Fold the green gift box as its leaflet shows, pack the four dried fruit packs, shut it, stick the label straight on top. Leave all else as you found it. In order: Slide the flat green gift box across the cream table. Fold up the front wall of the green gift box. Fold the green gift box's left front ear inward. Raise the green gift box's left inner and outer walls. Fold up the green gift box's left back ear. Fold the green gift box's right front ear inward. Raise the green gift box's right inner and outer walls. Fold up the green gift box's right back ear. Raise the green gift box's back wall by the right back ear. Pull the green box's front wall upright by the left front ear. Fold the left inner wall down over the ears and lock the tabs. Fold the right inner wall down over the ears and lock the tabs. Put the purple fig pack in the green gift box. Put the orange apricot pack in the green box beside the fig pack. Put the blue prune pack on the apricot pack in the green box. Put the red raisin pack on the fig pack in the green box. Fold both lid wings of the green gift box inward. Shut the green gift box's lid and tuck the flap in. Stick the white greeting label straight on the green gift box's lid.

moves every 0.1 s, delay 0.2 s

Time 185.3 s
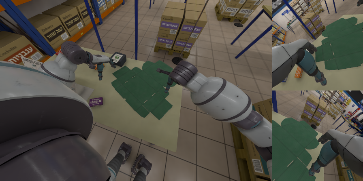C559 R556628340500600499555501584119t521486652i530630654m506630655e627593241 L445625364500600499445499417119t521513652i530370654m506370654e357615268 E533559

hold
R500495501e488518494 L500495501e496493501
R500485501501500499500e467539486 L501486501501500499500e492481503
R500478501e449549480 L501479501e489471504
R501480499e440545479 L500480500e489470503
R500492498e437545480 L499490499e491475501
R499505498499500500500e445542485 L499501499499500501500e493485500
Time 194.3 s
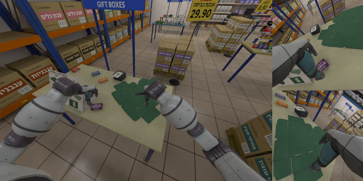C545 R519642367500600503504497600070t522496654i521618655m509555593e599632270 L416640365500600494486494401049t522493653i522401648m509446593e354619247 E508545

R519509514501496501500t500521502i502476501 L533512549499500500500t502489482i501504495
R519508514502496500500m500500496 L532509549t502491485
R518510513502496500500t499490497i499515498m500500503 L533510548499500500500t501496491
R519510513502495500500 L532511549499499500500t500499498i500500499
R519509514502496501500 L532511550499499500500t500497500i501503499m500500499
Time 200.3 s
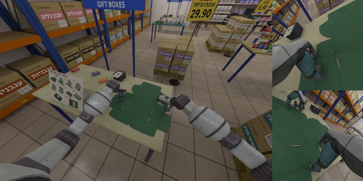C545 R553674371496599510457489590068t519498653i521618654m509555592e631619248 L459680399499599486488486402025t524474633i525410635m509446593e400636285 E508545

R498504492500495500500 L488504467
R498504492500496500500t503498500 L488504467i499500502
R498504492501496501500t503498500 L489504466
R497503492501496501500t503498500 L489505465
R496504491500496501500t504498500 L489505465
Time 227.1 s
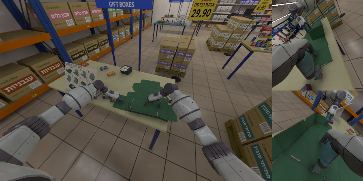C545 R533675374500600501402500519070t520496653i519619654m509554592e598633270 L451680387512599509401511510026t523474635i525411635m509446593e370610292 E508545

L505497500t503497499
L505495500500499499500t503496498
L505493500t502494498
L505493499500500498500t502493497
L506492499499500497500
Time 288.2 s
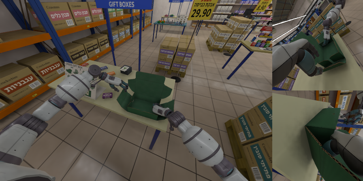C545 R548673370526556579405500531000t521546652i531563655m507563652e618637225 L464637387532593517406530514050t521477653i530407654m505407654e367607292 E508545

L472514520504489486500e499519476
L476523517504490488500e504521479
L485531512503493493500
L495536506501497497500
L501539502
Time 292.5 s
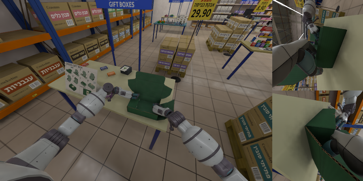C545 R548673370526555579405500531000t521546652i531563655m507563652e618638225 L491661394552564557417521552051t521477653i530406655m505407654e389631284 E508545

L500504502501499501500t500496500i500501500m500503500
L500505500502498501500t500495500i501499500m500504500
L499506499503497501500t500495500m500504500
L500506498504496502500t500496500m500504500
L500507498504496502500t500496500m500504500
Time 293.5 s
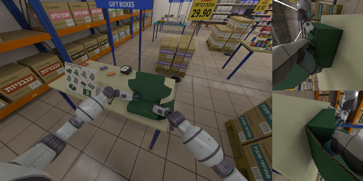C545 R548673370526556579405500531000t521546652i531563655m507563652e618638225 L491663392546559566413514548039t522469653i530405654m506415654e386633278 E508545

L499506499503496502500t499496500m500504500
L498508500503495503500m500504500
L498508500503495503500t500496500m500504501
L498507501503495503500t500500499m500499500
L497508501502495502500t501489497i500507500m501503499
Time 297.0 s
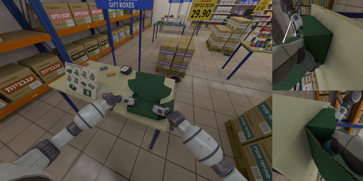C545 R548673371526556579405500532000t521546652i531563655m507563652e617638227 L488671391524557578404499529009t518452651i529419653m506426654e382634273 E508545

hold
R500503505 Li500501500
Lt502493498
hold
R500506499 L500502500t500492498
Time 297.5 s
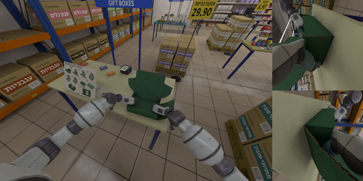C545 R548671370527556578405501532000t521546652i531563655m507563653e618637225 L488671390522561576404499529009t521452652i529419653m506426655e381633272 E508545

hold
Lt499493498m500506498
R500508498 L501505500504500498500
R499510497497500501500 L501508500505500498500m500507497
R499512496496500501500 L501511500507500498500t498493497
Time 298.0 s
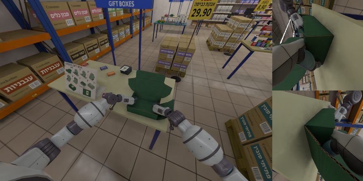C545 R548672370527556579405500532000t521546652i531563655m507563653e617638225 L488671390523560577404499529008t522452652i529420653m506426656e381633272 E508545

R498514495495499502500 L502513500508500498500
R498514495 L502516500509500498500t500493498
L503517500510501498500
R499512497497500500500 L503517500510501497500
hold
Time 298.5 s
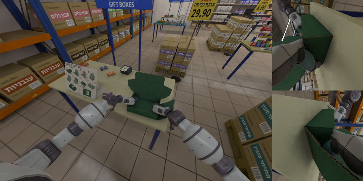C545 R548673371526558577405500532000t520546652i531563655m507563652e618637227 L488672392521557579404498527009t522452652i529420653m505426655e382634272 E508545

hold
hold
hold
R499509500t503519493i498486494m500495498 L504515500508500494500t501491497i500502500m501508497
R499508500t500503499i500498499m500499500 L504514499508500494500t502481493i500509498m501512495
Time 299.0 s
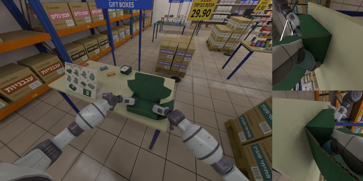C545 R547673370526560576405501533000t520546652i531563655m507563652e618637228 L488672392520556580404493528008t522451652i529420653m505426656e383635272 E508545

R499506500t500499500i500501500m500501500 L505512499508501494500t503474489i500514496m501515494
R500505500i501501500 L505510499510501497500t503474488
R500504500t501500500m500501500 L505509499511502500500t504473488m501516493
R500501500i501502500m500501500 L505508499
R500486500t501497499i501506500m500504500 L505508499510501498500
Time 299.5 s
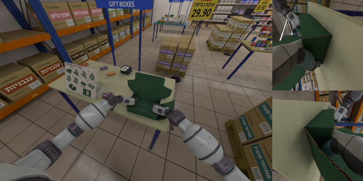C545 R547673369526561575405501532000t519543653i531564655m507564652e618637227 L488671391519556581404492528004t522450652i529425652m506426656e383635271 E508545

R500469501t502493500i500513500m500510501 L504508499i500509497
R503456501500499501500t502489500i499517500m500514502
R506456499498499503500t501489501i499515500m499515502
R516455497495498506500t500490500i499512500m499514501e531469509
R525454495491496509500t500490500i499510500m499512500e542457508
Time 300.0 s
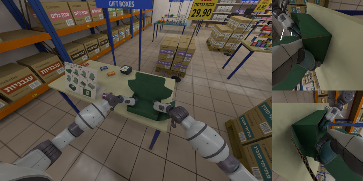C545 R548660369525561575405500531022t521535653i531579654m507576654e622634229 L489671391520554582405491529004t522450652i530425652m506426656e383635271 E508545

R535457494488495512500t500490500i500509500m500511500
R539466493486494514500t500494500i500506500 L502510500507499498500
R540480493486494515500t500498500
R541492493486495515500t500501500e529459491
R541501493486495515500e518474490
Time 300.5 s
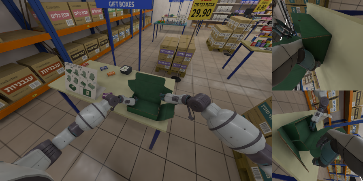C545 R561640365508575565404488526051t521522653i530593654m506593654e642612232 L489671391520554581405491529004t522450652i530425652m506426656e383635271 E508545

R541502494486495515500
R541504494486495515500
R541505495486495515500
R538512495487495514500
R533520496488495513500
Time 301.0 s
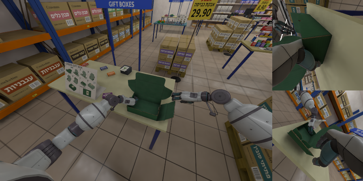C545 R580639360482587546408469522050t521523653i530593654m506593654e651599228 L489671391520555581405491529004t522450652i530425652m506426656e383635271 E508545

R522530497492497508500
R511537500496499504500
R502541500e491514502
R500537501
R500525501499500499500
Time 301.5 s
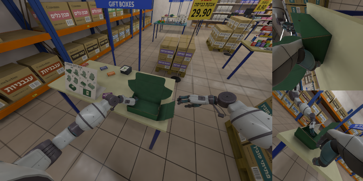C545 R591651358466588533412458522050t521523653i530593654m506593654e648604228 L489672391520555581405491529004t522450652i530425652m506426656e383635271 E508545

hold
hold
hold
hold
hold
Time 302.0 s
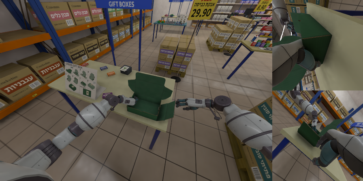C545 R591659358466588532412458522050t521523653i530593654m506593654e645608229 L489672391520555581405491529004t522450652i530425652m506426656e383635271 E508545

hold
R501501500
hold
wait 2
R488503502500501500500
R477503503500502500500
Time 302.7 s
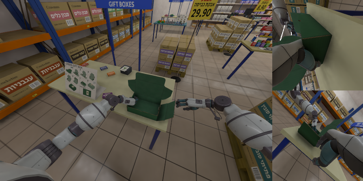C545 R591659358466588532412458522050t521523653i530593654m506593654e646608229 L489672391520555581405491529004t522450652i530425652m506426656e383635271 E508545

R470499504501502499500
R473492506503502499500
R474487507505501499500
R476485508506500498500e500499504
R476485509506500498500
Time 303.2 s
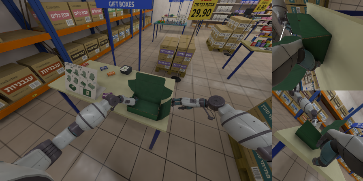C545 R580657360468588536412459523050t521523653i530593654m506593654e644610229 L489672391520555581405491529004t522450652i530425652m506426656e383635271 E508545

R476487510506500498500
R473491510506500498500
R473492511507500497500
R472495511507500497500
R472499511507500498500
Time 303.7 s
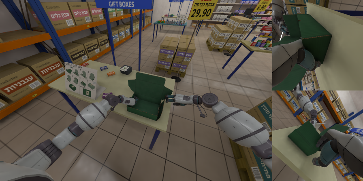C545 R567650364472585545410460519050t521523653i530593654m506593654e643610232 L489672391520555581405491529004t522450652i530425652m506426656e383635271 E508545

R471504510507500498500e490510509
R473508510508500497500e489511507
R478515509511500496500e489513502
R481522506513500495500i500504501e487517496
R487525503514501492500 L503508500
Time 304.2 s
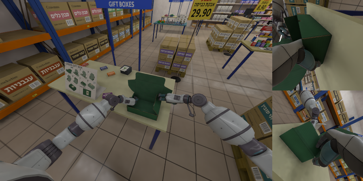C545 R554650370477580556408463514048t521523653i530589654m506593654e638615237 L489672391519555581405491529004t522450652i530425652m506426656e383635271 E508545

R492523501514503490500i500506501
R495522499514506488500
R496520497512507488500i500503500
R498512498508505492500
Ri501501500
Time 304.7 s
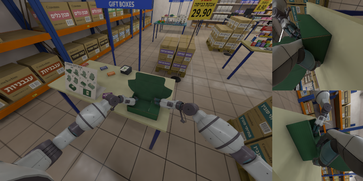C545 R549660371491567574404475511051t521523653i529595655m506593654e634621233 L489672391519555581405491529004t522450652i530425652m506426656e383635271 E508545

R501503501i501500500
hold
Ri501499500
R500505501499500499500t500503500i501500500m500497500
R500506500499502497500t500504500m500495500
R499508500499503496500t500504500
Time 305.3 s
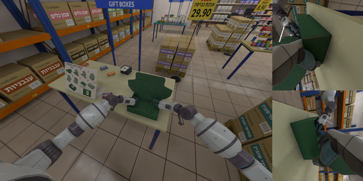C545 R549661371496563578403478513051t521523653i529595654m506593654e632624230 L489672391519555581405491529004t522450652i530425652m506426656e383635271 E508545

R498508500499504496500t500504500i500501500m500495500
R499509501499504496500t500503500m500495500
R499509500499504496500t500503500
R499509500499503496500t500503500m500495500
R499509500499503496500t500503500m500495500
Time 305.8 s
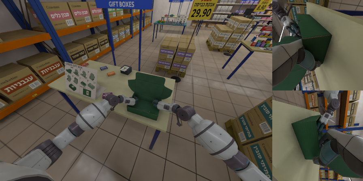C545 R549663370503563577403483518042t521528653i529595654m506586654e628628228 L489672391519555581405491529004t522450652i530425652m506426656e383635271 E508545

R500509500499504496500t500503500
R501509500499504496500t500503500m500495500
R501508500499504496500t500503500m500500501
R502510500499504496500t500503500m500501500
R504510499499505496500t500503500
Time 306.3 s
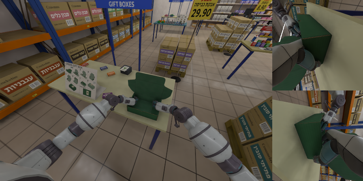C545 R548666370511563577403489523036t522532653i529596654m506580654e622634226 L489672391519555581405491529004t522450652i530425652m506426656e383635271 E508545

R504510499499505496500t500503500
R504510498498504496500t500503500
R504511499498504496500t500503500
R505509499499501499500t500503500m500499500 L502508500
R504507499501494504500
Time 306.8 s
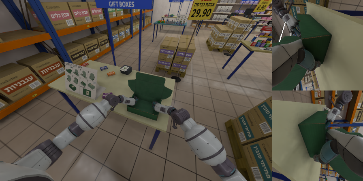C545 R549669369520562576405495530033t522537653i529596654m505583655e615640223 L489672391519555581405491529004t522450652i530425652m506426656e384635271 E508545

R506504500502491506500t499503500
hold
Rt500503500m501498499
R502503501499500501500t500503500
R502502501
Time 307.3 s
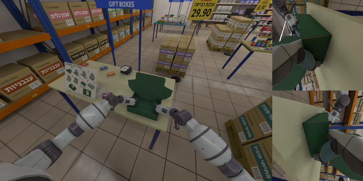C545 R550671368513561578403490524029t521541653i530596654m505585655e622634223 L489672391519555581405491529004t522450652i530425652m506426656e383635271 E508545

Rt500503500m500499499
R502503500500499500500t500499500
R502502500500496502500t501510496i500492499m500494498
R503502499501493504500t502521492i500484498m501489497
R503501500502491506500t504530487i500480496m501487496
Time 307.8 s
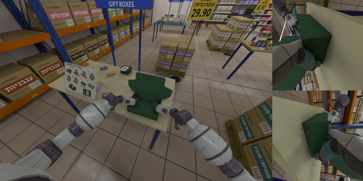C545 R550670368512562578403490523027t522543653i530596654m505586655e622634223 L489672391519555581405491529004t522450652i530425652m506426656e383635271 E508545

R503500499502491507500i500485497
R503500499502491506500t503530488m500491497e532462518
R503499499502493505500
R501499499503493504500m500490496
R501498499504493502500t504529488
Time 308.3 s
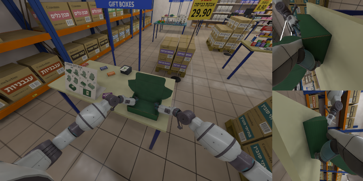C545 R551670369500561579403482513017t522546652i530586653m506581654e635621229 L489671391520554582405491529004t522450652i530425652m506426656e383635271 E508545

R502498499e505494501
Ri500491498m501493497
hold
hold
R500505498494500502500t498531487e492512493
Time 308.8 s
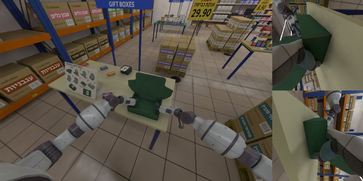C545 R551669369495556583402480508017t525544653i529584653m506578653e641613233 L490671390519554582404491528004t522449652i530425652m506426656e384636270 E508545

R499506499492502500500e490514495
R497506499492504498500e485519494
R496505500494503495500i501489498m500490497e486516497
R495506501491506495500t500526488m500488496e478523499
R496508503487510493500e470530501
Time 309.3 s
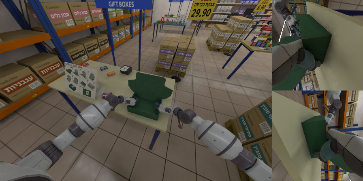C545 R552670369501563577403482516016t523548652i529587653m506582654e635620231 L489672391518555581404490528004t523450652i530425652m506426656e384636271 E508545

R497511503485512491500m501491498
R498513504485512490500t503528487i500488497
R499514504485512489500
R500515504487509492500
R503515502492502500500
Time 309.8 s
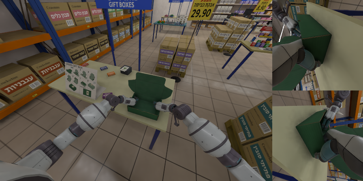C545 R551670370519575564405496532016t521546652i529584652m505579652e623632233 L489672391518555581404490528004t523450652i530425652m506426656e384636272 E508545

R506515501497495507500
R507515500499491510500
R506514500500491509500
R505514501501492509500
R504514501501492508500
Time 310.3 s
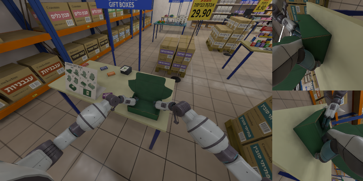C545 R550671370515579559405495531016t520546652i528584652m506580654e624631236 L489672391518555581404490528004t523450652i530425652m506426656e384636272 E508545

R503514501500493508500
R503513501500493507500
R502513501500494506500
R501512501499495504500
hold
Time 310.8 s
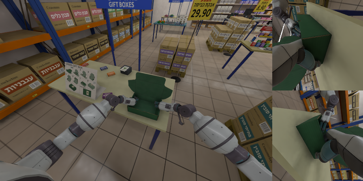C545 R552671370496577564404479519016t519549650i528587653m506583655e631624234 L489672391518555581405490528004t523450652i530425652m506426656e384636271 E508545

Rt505524491m501487495
R499511501498499500500
hold
hold
R497508501497500498500t505520492i501486497m501488496
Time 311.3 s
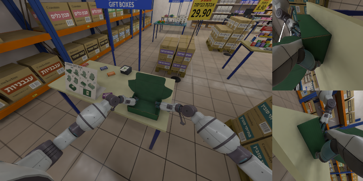C545 R552671369490576565405474516016t519550650i528588654m506584655e632623234 L489672391518555581405490528004t523450652i530425652m506426656e384636271 E508545

R496504500497501496500t502508497i501494499m500495498
R494503501496502494500t500499500i500501500m499500500
R492504502496504493500m500501500
R490505503495507491500
R489506504495509488500t501501499i500501500m501502500
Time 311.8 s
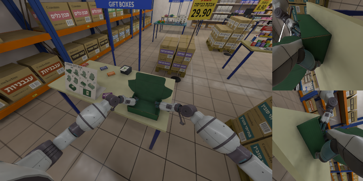C545 R551671369495577563404479518018t519548651i528589654m505585655e632622234 L489672391518555581405490528004t523450652i530425652m506426656e383636271 E508545

R490508504494510487500t502501499i500502500m500503500
R491510504495509489500t504502499i500503500m500504500
R495509503496506493500t505505499i500503500m500502500
Rt506508498i500502500
Rt507510498m500498500
